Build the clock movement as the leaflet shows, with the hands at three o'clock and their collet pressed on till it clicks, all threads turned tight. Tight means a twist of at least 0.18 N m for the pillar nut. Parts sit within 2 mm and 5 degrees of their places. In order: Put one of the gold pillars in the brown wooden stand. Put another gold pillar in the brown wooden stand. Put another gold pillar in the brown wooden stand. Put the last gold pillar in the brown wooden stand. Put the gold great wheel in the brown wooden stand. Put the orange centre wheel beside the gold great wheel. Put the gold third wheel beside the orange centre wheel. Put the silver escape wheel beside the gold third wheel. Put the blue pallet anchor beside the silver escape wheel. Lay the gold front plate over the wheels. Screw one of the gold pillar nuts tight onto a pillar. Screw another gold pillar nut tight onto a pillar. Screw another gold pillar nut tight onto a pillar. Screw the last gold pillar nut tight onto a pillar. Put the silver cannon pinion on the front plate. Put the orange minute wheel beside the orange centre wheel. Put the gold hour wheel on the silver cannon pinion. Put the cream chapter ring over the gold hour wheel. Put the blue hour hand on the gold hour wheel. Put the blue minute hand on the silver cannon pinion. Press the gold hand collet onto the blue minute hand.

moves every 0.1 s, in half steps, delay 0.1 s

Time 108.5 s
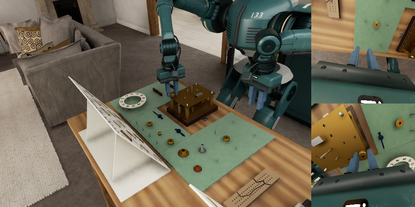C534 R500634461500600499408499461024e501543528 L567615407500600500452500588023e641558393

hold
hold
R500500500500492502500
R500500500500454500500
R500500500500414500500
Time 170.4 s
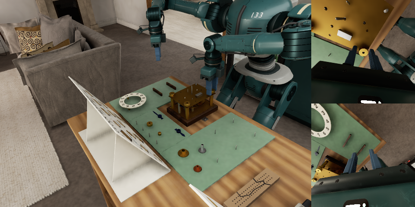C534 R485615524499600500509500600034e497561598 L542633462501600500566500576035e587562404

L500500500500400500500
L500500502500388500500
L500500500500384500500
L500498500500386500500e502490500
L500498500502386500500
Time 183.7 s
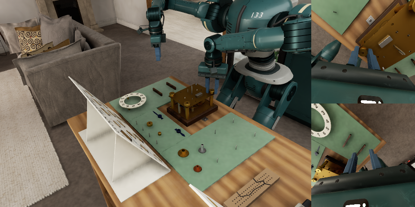C534 R485615524499600501509500600034e497561598 L543634462500600499408500539025e587557405

L500502500500614500500e500508498
L500502500500614500500
L500502500500614500500
L500502500500614500500
L500502500500614500500e498504502
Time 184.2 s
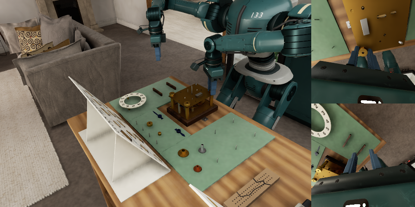C534 R485615524499600500509500600034e497561598 L542634462500600500486500599025e587560404

L500502498498606500500
L500502498498568500500
L500502498498526500500
hold
hold
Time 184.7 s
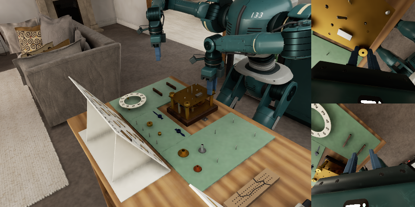C534 R485615524499600500509500600034e497561598 L542634462500600500563500578025e587562404

L500502498500500500510
hold
hold
hold
L500500500498492500500
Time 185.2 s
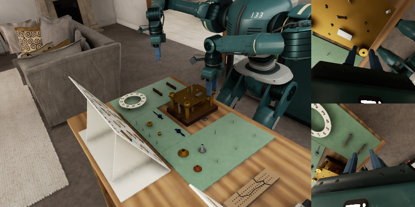C534 R485615524499600500509500600034e497561598 L542634462500600500564500577035e587562404

L500500500500454500500
L500500500500412500500
L500498500500390500500
L500500500500386500500e500490502
L500500502500388500500
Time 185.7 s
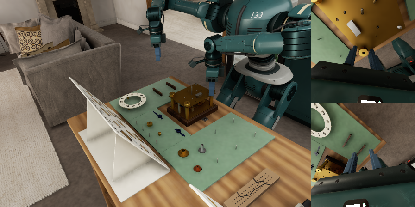C534 R485615524499600500509500600034e497561598 L543634462500600500516500599035e587561404

L500500500500386500500e499486504
L500500500500386500500
L500500500500384500500
L500500502500386500500e500488502
L500500500500386502500
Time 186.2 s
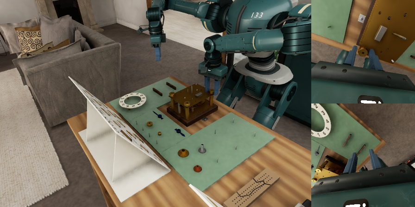C534 R485615524499600500509500600034e497561598 L543634462501600500424501565035e586559405

L500500500500386502500
L500500500500388500500e502486502
L500500500502388500500
L500500500500386500500
L500500500500386500500e499484506
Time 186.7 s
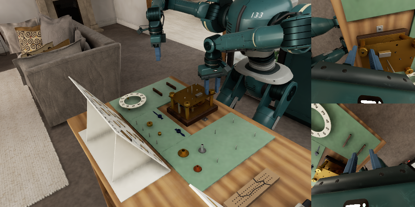C534 R485615524499600500509500600034e497561598 L542634462500600500405500469035e586555406

L500500500500386500500
L500498500500386500500
L500500500500388500500e497484510
L500500500500386500500
L500500500500388500500
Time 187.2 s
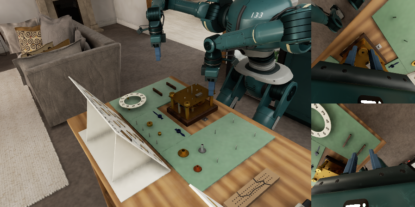C534 R485615524499600500509500600034e497561598 L542634462501600500478500402035e586551408

L500500502500388500500
L500500500500386500500e498478512
L500500500500384500500
L500498500500386500500
L500500500500388500500
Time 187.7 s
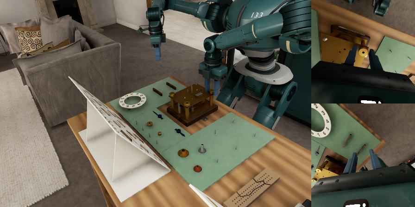C534 R485615524499600500509500600034e497561598 L542634462500600500572500431035e586547410

L500500500500386500500
L500500502500388500500e498474518
L500500500500394500500
L500500500500432500500
L500500500500474500500
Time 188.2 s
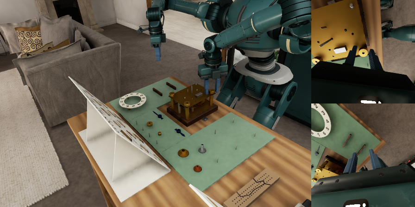C534 R485615524499600500509500600034e497561598 L542634462500600500597500525035e586541414

hold
hold
L500500500500502500466
hold
L500500500500500500500
hold
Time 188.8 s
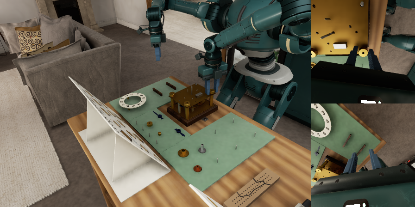C534 R485615524499600500509500600034e497561598 L542634462500600500594500535030e585540414

hold
hold
L500500500500508500500
L500500500500544500500
L500500500500582500500
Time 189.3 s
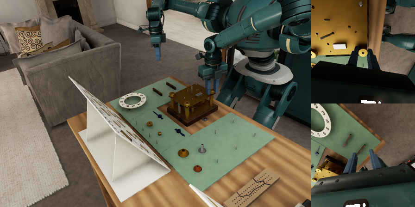C534 R485615524499600500509500600034e497561598 L543634462500600500595500530025e585541414

L500500500500604500500
L498500500500608500500
L498500500500610500500e502516488
L498500500500610500500
L498500500500608500500
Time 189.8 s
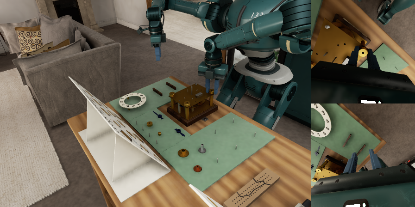C534 R485615524499600500509500600034e497561598 L543634462500600500581500441025e586546410

L498500500500608500500
L498500500500608500500
L498500500500608500500e501512494
L498500500500608500500
L498500500500608500500
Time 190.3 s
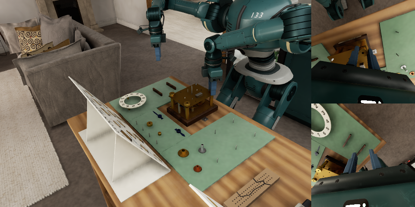C534 R485615524499600500509500600034e497561598 L543634462501600500506500400025e586551408

L498498500500610500500
L498498500500610500500
L498498502500608500500e501510494
L498498502500608500500
L498498502500610500500
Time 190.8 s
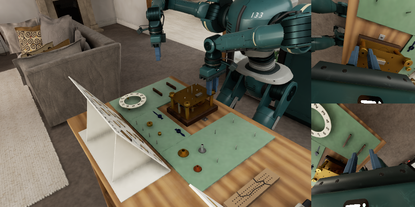C534 R485615524499600500509500600034e497561598 L543634462501600499415500447025e586555406

L498498502500608500500e501510496
L498498502500608500500
L500498502500608500500
L500498502502610500500e502506496
L500498502500610500500
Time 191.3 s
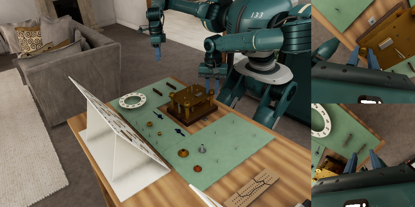C534 R485615524499600500509500600034e497561598 L543634462500600499409500541025e586558405

L500500500500610500500
L500500500500610500500
L500500500500610500500
L500500500500610500500e500504500
L500500500500610500500
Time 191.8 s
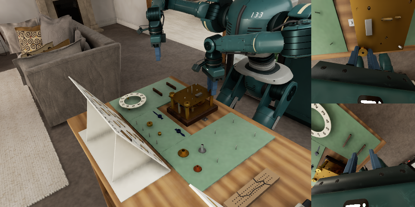C534 R485615524499600500509500600034e497561598 L542634462500600500474500597025e587561404

L500500500498602500500
L500500500498568500500
hold
hold
L500500498500502500500
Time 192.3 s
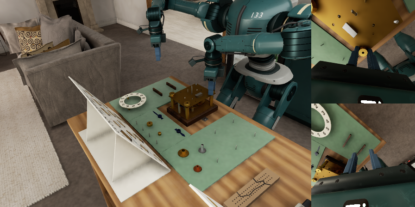C534 R485615524499600500509500600034e497561598 L542634462500600500540500591024e587562404

hold
hold
R500500500500500500510 L500500498500502500510
hold
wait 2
R499502496 L500498502
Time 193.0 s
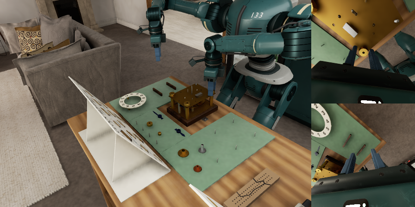C534 R485615524499600500509500600044e497561598 L542634462500600500541500591034e587562404

R496506469500498502500 L500484502
R492512438499496504500e477480443 L502466496500498500500
R487516412499494508500e470476418 L514448468500490500500
R485518399499494510500e470482401 L528438439500482500500
R486520393499494510500e475486396 L537444418500478500500
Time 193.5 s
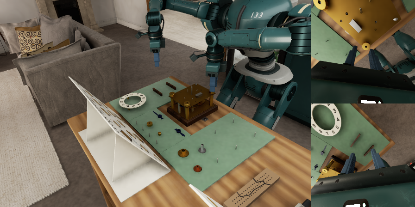C534 R483618510496600500505500600044e493558588 L544626458500600499537501593034e590559402

R486522393499496508500 L542456409500478498500
R484524393499496510500 L543464403500476498500
R484526393499494510500 L545468399500476500500e604502475
R486526393499494510500 L546474397500476500500e603508481
R485526395497494510500 L545480399500476500500e594510490
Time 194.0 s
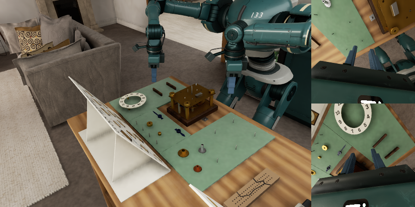C534 R479624482488599500501500600044e488557560 L555615433500600500517500599034e616557393

R483530395497494510500 L548488397500476498500
R483532395499494510500 L545494401498478498500
R485536395499494510500 L537510420498482500500
R485540399499494510500 L526522443498486500500
R484548403499494510500 L514518472
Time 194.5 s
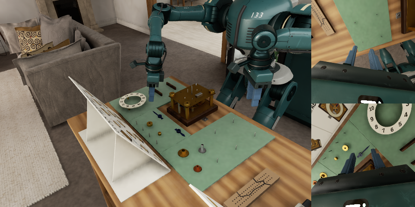C534 R476632457482598498496501600044e493563532 L565613411500600500499500600034e638562392

R485554411499494510500 L503506490500496500500
R488556436499494510500
R491552463499496508500
R494530483
R497510496500498502500
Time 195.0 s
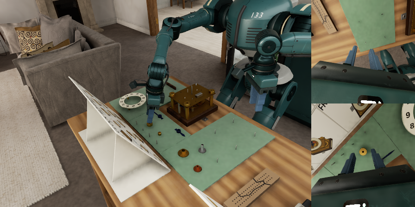C534 R474647438475597498491500600044e504576512 L567616407500600500494500600034e641563392

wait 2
R500500500
hold
R500508500
R500520500
R500528500
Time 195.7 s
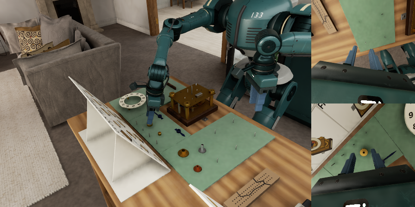C534 R473647438474597497491500600044e504577511 L567616407500600500495500600034e641563392

R500528500
R500524500
R500518500
R500512500
hold
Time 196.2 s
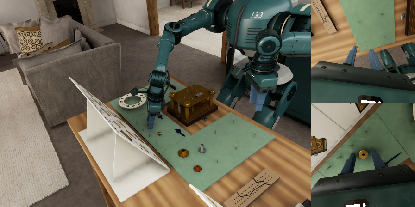C534 R473654438474597497491500600044e505581510 L567616407500600500495500600034e641563392

hold
hold
R500500500500500500460
R500500500500500500460
R500500500500500500460
hold
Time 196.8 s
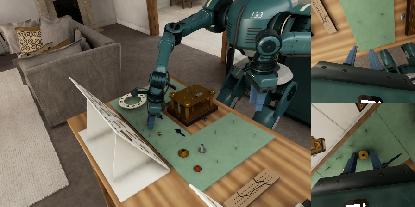C534 R473654438474597497491500600032e506581510 L567616407500600500495500600034e641563392

hold
hold
R500492500
R500480500
R503454504500490498500
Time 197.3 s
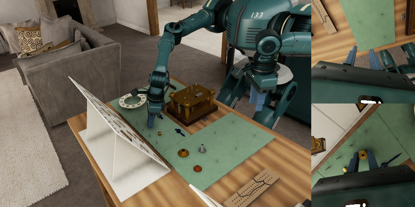C534 R473653438474597497490500600024e505581510 L566616407500600500495500600034e641563392

R515428510502472496500
R529412522503456494500
R548416536503450494500
R560430548503450494500e464436572
R571444556503450494500
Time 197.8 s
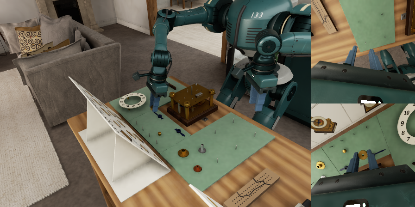C534 R481634443478597491460500592024e498568520 L566616407500600500495500600034e641563392

R575456560503450494500
R579466563501448496500
R582474565500448498500
R584482565500450498500
R584488565500450498500
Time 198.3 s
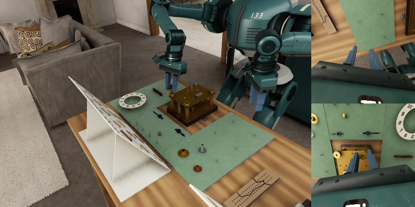C534 R501624459486598483423500564024e491558539 L566616407500600500495500600034e641564392

R584494567498448500500e491490553
R584502567496448499500e494492550
R584512567496450501500
R573524558496454501500
R553532541496462501500
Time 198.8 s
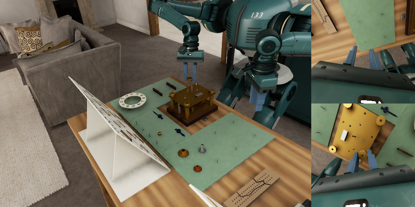C534 R522624476494597475403500523024e489555553 L567616407500600500495500600034e641563392

R533530524498474500500
hold
R504504502
R500500500500500500500
hold
R500502500
R500508500
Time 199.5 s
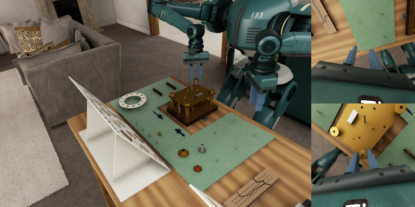C534 R528629481498596473400500508024e488559556 L567616407500600500495500600034e641563392

R500516500
R500522500
R500520500
R500512500
hold
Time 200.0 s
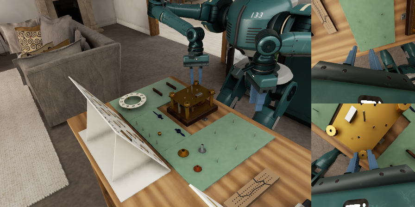C534 R528633481498596473400500508024e488561556 L566615407500600500495500600034e641563392

hold
R500506500500500500510
hold
hold
hold
R500498500508500499500
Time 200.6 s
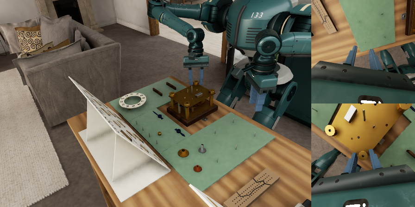C534 R528633481497596473400500508034e487561556 L567616407500600500495500600034e641563392

R500498500522500499500
R498498500533500498500
R500498502537500497500
R500496502529500498500
hold
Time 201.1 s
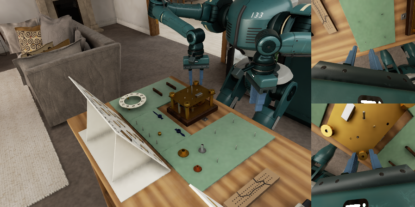C534 R528633481499599490400500508034e489559547 L567616407500600500494500600034e641563392

hold
R500500500500500500500
hold
R500500500500500500466
hold
hold
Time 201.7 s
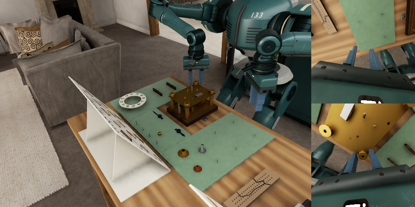C534 R528633481500600499400500508030e490559544 L567616407500600500495500600034e641563392

hold
hold
hold
R500500500500524500500e502492498
R500500500500568500500
R500500500500602500500
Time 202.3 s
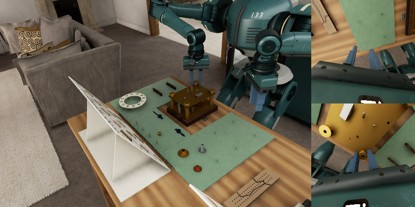C534 R528633481500600499401500514024e490558544 L567616407500600500495500600034e641563392

R500500500500614500500e504486499
R500500500500612500500
R500500500500612500500
R500500500500614500500
R500500500500612500500e507484495
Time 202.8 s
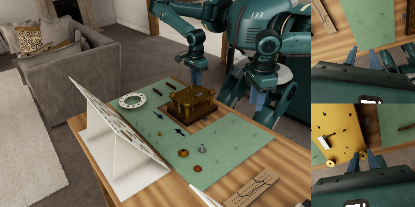C534 R528633481500600499447500585024e491555543 L567616407500600500495500600034e641563392

R500500500500614500500
R500500500500614500500
R500500498500614500500
R500500498500616500500e509482493
R500500498500612500500
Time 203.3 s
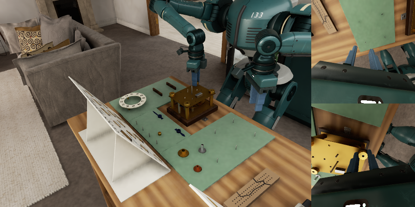C534 R528633481500600499555500584024e492552543 L567616407500600500495500600034e641563392

R500500498500614500500
R498500498500614500500
R498500498500614502500e509480495
R498500498500614502500
R498500498500614500500e513476494
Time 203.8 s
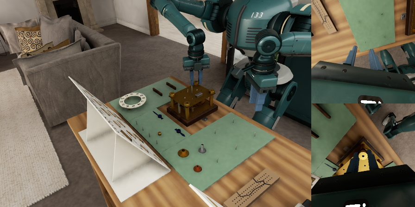C534 R528633481500600500600500497024e494547542 L567616407500600500495500600034e641563392

R498500498498614500500
R498500498500614502500
R498500498500612502500
R498500498500614500500
R498500498500614500500e517472492
